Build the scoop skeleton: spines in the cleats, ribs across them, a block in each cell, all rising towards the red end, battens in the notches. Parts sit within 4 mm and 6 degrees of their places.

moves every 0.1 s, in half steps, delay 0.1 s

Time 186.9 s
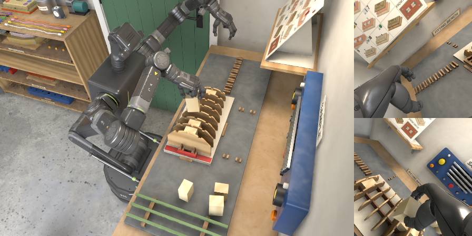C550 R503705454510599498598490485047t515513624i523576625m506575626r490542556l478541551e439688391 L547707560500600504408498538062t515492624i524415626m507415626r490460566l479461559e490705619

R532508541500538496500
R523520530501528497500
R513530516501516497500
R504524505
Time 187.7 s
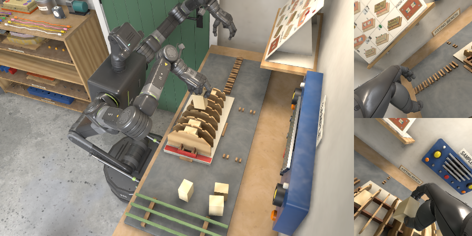C550 R510710462512599496592488462047t515513624i523576625m506575626r490542556l478541551e449684403 L546707560500600504408498538062t515492624i524415626m507415626r490460566l479461559e490705619

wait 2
R497496497
R497496497
hold
R497498497
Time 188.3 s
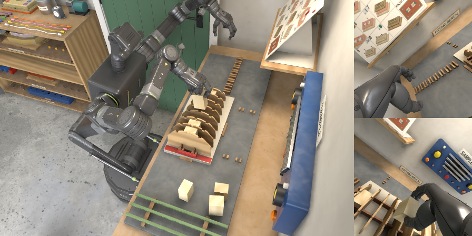C550 R510710462512599496592488462047t515513624i523576625m506575626r490542556l478541551e449684403 L546707560500600504408498538062t515492624i524415626m507415626r490460566l479461559e490705619

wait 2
R500500500497498499500
R503502501
R503508501
R499514498
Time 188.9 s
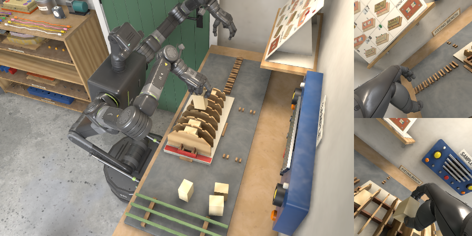C550 R510710462512599495592487463047t515513624i523576625m506575626r490542556l478541551e449684403 L546707560500600504408498538062t515492624i524415626m507415626r490460566l479461559e490705619

R495512493
R494508490
R494506491e495502493
R495514498e499502498
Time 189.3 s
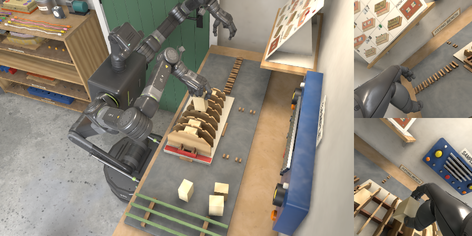C550 R510713461512599495592487463047t515513624i523576625m506575626r490542556l478541551e449685402 L546707560500600504408498538062t515492624i524415626m507415626r490460566l479461559e490705619

R496530501e504508499
R499546503
R498554501
R498552501
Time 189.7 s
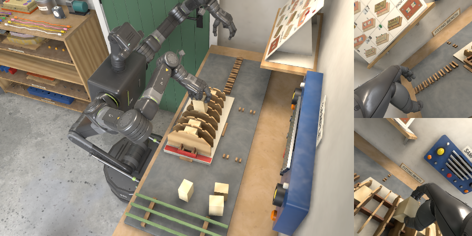C550 R510719461512599495592487463047t515513624i523576625m506575626r490542556l478541551e450687401 L546707560500600504408498538062t515492624i524415626m507415626r490460566l479461559e490705619

R498540501
R496524500
R492512501
R488506503
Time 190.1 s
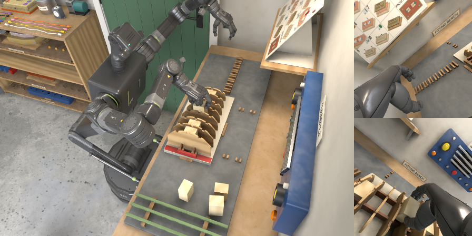C550 R510727461512599495592487463047t515513624i523576625m506575626r490542556l478541551e451691400 L547707560500600504408498538062t515492624i524415626m507415626r490460566l479461559e490705619

R492506501
R496510500
R505520496503500507500
R510528494505500513500
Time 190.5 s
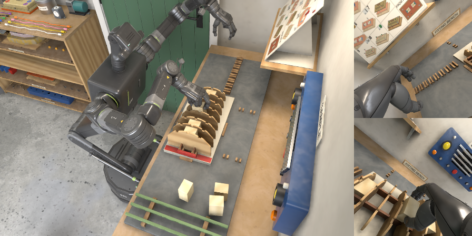C550 R509729462512599495592487463047t515513624i523576625m506575626r490542556l478541551e452692399 L546707560500600504408498538062t515492624i524415626m507415626r490460566l479461559e490705619

R514534492507500517500
R510532494505500513500
R505526496504500509500e503510497
R501518497
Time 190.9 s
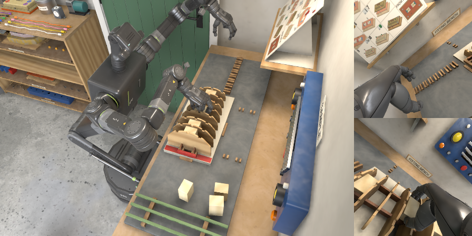C550 R512736461503600498593497463047t515513624i523576625m506575626r490542556l478541551e453696399 L547707560500600504408498538062t515492624i524415626m507415626r490460566l479461559e490705619

R497510499
R497502499
hold
hold
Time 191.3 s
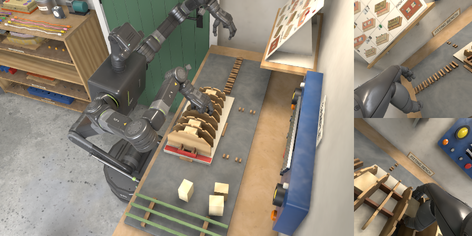C550 R512738461501600499593499463047t515513624i523576625m506575626r490542556l478541551e453697399 L546707560500600504408498538062t515492624i524415626m507415626r490460566l479461559e490705619

Rt500506500i500497500m500497499
R497498499t500501500i500501500m500500501
R497496499t500499500m500501500
Rt500499500i500502500m500502500
R497494499t500498500i500502500m500502499
R497490499t500497500i500503500m500503500
R497472499t500495500i500507500m500508500r500500503l500500502
R499452496t500499500i500504500m500504500r500499504l500499503
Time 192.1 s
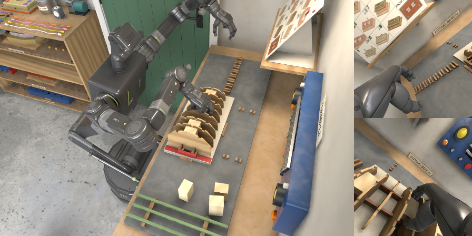C550 R512737461501600499593499463055t515509624i523580626m506579626r490543556l478541551e453696399 L546707560500600504408498538062t515492624i524415626m507415626r490460566l479461559e490705619

R498434479502498499500t500496500i500507500m500507500r500497504l501498506
R500430457502496499500i500505500r500498505l500499503
R502444424500494500500t500498500r500500504
R504466402500492500500r500500504l500500502
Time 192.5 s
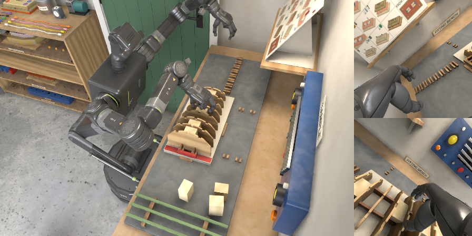C550 R512725456501600500593499465067t515505624i523587626m506587626r490540562l478540556e450693397 L546707560500600504408498538062t515492624i524415626m507415626r490460566l479461559e490705619

R506480386500492500500r500500502e438520443
R506482386500492500500r500500502e439518449
R506480386500492500500l501500502
R505482388500492500500
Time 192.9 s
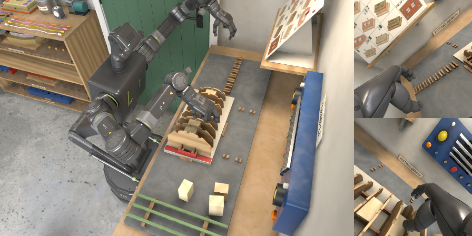C550 R514721434501600500595499470067t515505624i523588626m506588626r490540565l478540558e439696387 L546707560500600504408498538062t515492624i524415626m507415626r490460566l479461559e490705619

R506490386500492500500
R506500386500492500500
R506510386500492500500
R504516386500492500500e461526477
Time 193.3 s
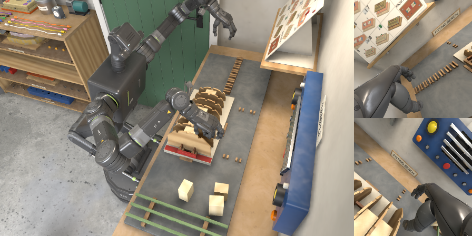C550 R515720412500600500597500475067t515505624i523588626m506588626r490540566l479540559e429701380 L546707560500600504408498538062t515492624i524415626m507415626r490460566l479461559e490705619

R504520386499492498500e462520481
R506520386499492498500e470524484
R505522384500490500500e480524489
R506522386498490501500
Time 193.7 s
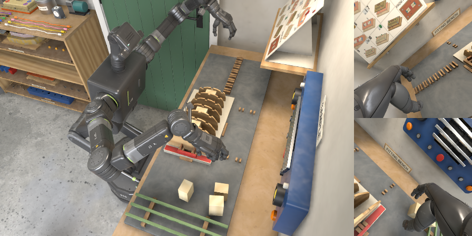C550 R516724389501600500598499481067t515505624i523588626m506588626r490540566l479540559e422706376 L546707560500600504408498538062t515492624i524415626m507415626r490460566l479461559e489705619

R505518388497492499500
R505520390499492498500
R504520393500492500500
R505520401500492500500
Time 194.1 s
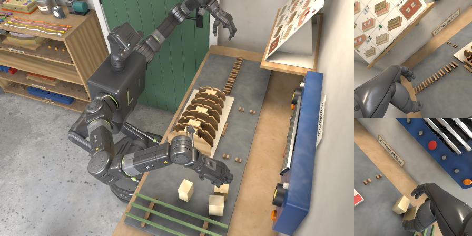C550 R517728367500600501599500487067t515505624i523588626m506588626r490540566l479540559e421710375 L546707560500600504408498538062t515492624i524415626m507415626r490460566l479461559e489705619

R503520426
R501520454497496499500
R500512478
R499504492
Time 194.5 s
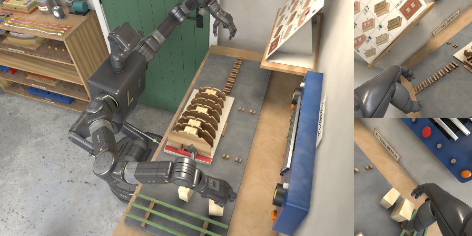C550 R518733353500600500600500491067t515505624i523588626m506588626r490540566l479540559e425712376 L546707560500600504408498538062t515492624i524415626m507415626r490460566l479461559e489705619

hold
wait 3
R497498503
hold
R499498503
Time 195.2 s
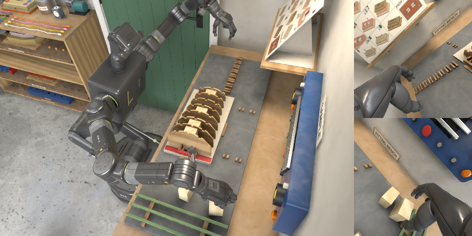C550 R518733353500600500600500491067t515505624i523588626m506588626r490540566l479540559e425712376 L546707560500600504408498538062t515492624i524415626m507415626r490460566l479461559e489705619

hold
hold
hold
R498512501
R498528501t500504500i500498499m500497499
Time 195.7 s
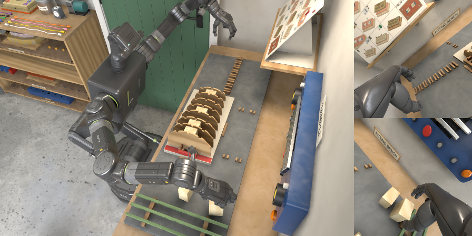C550 R518733353500600500600500491067t515505624i523588626m506588626r490540566l479540559e425712376 L546707560500600504408498538062t515492624i524415626m507415626r490460566l479461559e489705619

R498536501t500505500i500496499m500496499e491514495
R498532501t500502500i500499500m500499500e490508496
R496518501t501507500i500497501m500497500r500500499l500500499
R496506501t500501500i500498500m500499500r500500501l500499500
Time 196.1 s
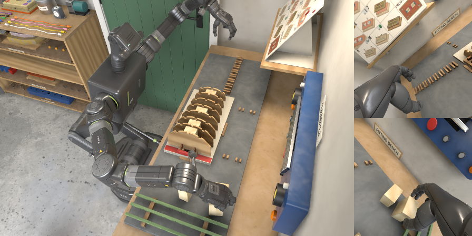C550 R518740353500600500600500490061t515509624i523586625m506585625r490540566l479540559e423714375 L546707560500600504408498538062t515492624i524415626m507415626r490460566l479461559e490705619

Rt500504500i500497500m500498500r500500499
R498498501m500498500r500500501
Rt500504500i500495500m500495500
Rt500504500m500495500
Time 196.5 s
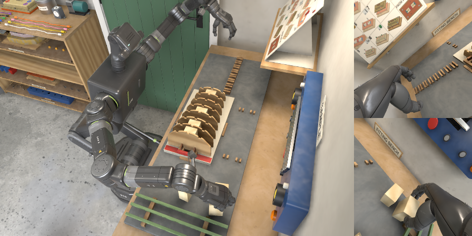C550 R518740353500600500600500490054t515513624i523582625m506582625r490540566l479539559e422715375 L546706560500600504408498538062t515492624i524415626m507415626r490460566l479461559e490705619

Rt500504500i500495500m500495500
Rt500499500i501500500m501500500
Rt500504500i500499500m500499500r500500499
Rt501509499i500497500m500497499r500500497l500501498
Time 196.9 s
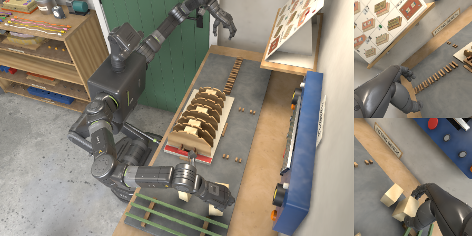C550 R518740353500600500600500491050t515514624i524579625m507579625r490540566l479539559e422715375 L546707560500600504408498538062t515492624i524415626m507415626r490460566l479461559e490705619

Rt501513499i499495500m500495499l501500497
Rt501511499r500500497l501501497
Rt501511499i499493499m500493499r500500497l501501498
R498494501r500500497l501501498
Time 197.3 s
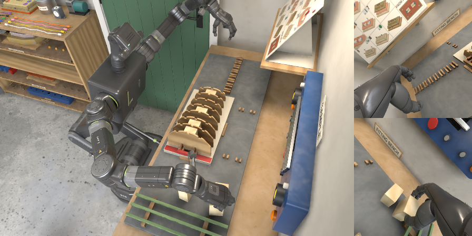C550 R518740353500600500600500491048t515516624i524579626m507579625r490540563l479540556e422715375 L546707560500600504408498538062t515492624i524415626m507415626r490460566l479461559e490705619

R498474501r500500497l500500498
R498448501t500512498r500500497l500500498
R499418503500502500500
R499402507r500501497l500501498
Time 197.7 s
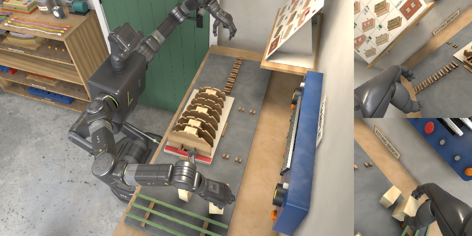C550 R518732353500600500600500490047t515516624i523578625m506578625r490540559l479540553e425711376 L546707560500600504408498538062t515492624i524415626m507415626r490460566l479461559e490705619

R494404535500504500500
R488418567499504498500
R483438593499506496500r499501499l500501499e474474495
R481450603500508496500e473478496
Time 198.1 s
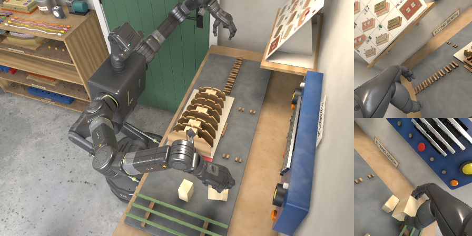C550 R517717362501600499599499488047t515516624i523578625m506578625r490541557l479541552e426706378 L546707560500600504408498538062t515492624i524415626m507415626r490460566l479461559e490705619

R481458609500510496500
R484458610500510496500r500502499
R481460609499510496500
R482460611501508497500
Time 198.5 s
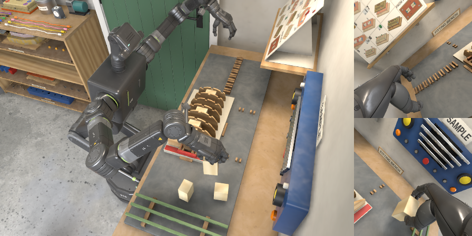C550 R514709383504600499598495481047t515516624i523578625m506578625r490543556l478542551e422702377 L546707560500600504408498538062t515492624i524415626m507415626r490460566l479461559e490705619

R481458609501508497500
R483460608500508496500
R482464611499510496500e520460522
R483472613499510496500
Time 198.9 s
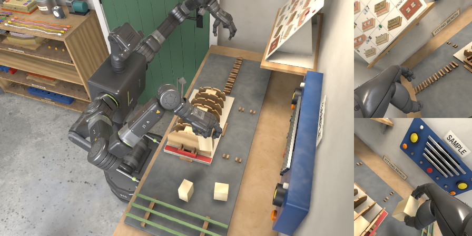C550 R512702405507600498597493476047t515516624i523578625m506578625r490543556l478542551e424697380 L546707560500600504408498538062t515492624i524415626m507415626r490460566l479461559e490705619

R481480613500510496500
R481492613500508496500
R481502613501508497500
R481508613499510498500e541464542
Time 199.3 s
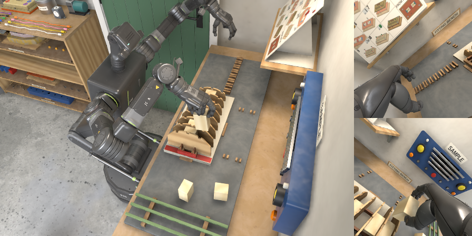C550 R509699427510599496595490469047t515516624i523578625m506578625r490543556l478542551e430689385 L546707560500600504408498538062t515492624i524415626m507415626r490460566l479461559e489705619

R482514611500510496500e541462548
R481518603500508496500e538466547
R485526571501506497500
R491532536
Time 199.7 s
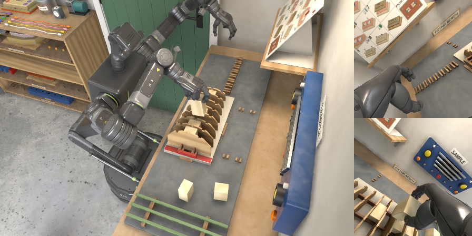C550 R506702448512599495592487464047t515516624i523578625m506578625r490543556l478542551e437683393 L547707560500600504408498538062t515492624i524415626m507415626r490460566l479461559e490705619

R496526510t502512499m499494499
hold
hold
hold
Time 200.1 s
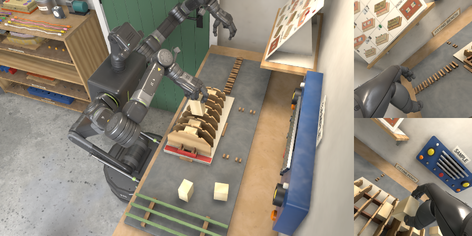C550 R506706451512599496592488463047t516516625i523578625m506578625r490543556l478542551e440683395 L547707560500600504408498538062t515492624i524415626m507415626r490460566l479461559e490705619

hold
hold
R497498497t500512498i500494500m500495499
R498498494
hold
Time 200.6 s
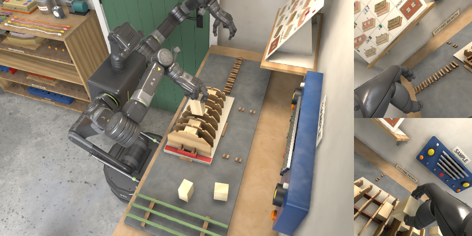C550 R506706451512599496592488463047t516516625i523578625m506578625r490543556l478542551e440683395 L546707560500600504408498538062t515492624i524415626m507415626r490460566l479461559e490705619

hold
hold
R496508500499498498500
R493516499501496497500
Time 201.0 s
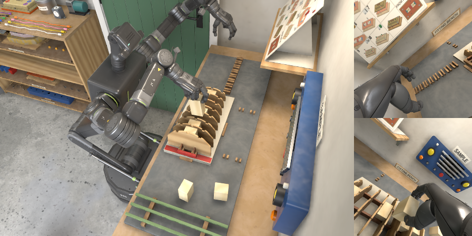C550 R506706451512599496592488463047t516516624i524578626m506578625r490543556l478542551e440683395 L546707560500600504408498538062t515492624i524415626m507415626r490460566l479461559e490705619

R493516492
R493508488
R494506491500500500500
R497514497
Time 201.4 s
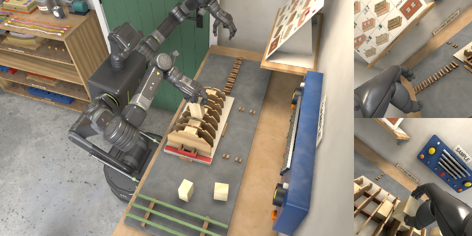C550 R505709450513599496592487464047t516516624i524578626m506578625r490543556l478542551e439685393 L546707560500600504408498538062t515492624i524415626m507415626r490460566l479461559e490705619

R498534501t499512498i500494499
R498552501
R498562501
R498562501e505522491
